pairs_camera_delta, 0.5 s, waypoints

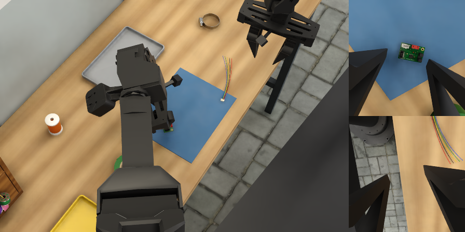R 189 -126 969, -7 55 83, -91 -37 17, 38. L -25 1 948, 21 46 86, 22 83 -50, 44. Camera 853, 4 -50 -86

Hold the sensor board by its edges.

R: position x=+0 y=+0 z=+0 rotation rx=+0.0 ry=+0.0 rz=-0.1 | L: position x=-9 y=-2 z=+1 rotation rx=+6.4 ry=+18.8 rz=-12.2
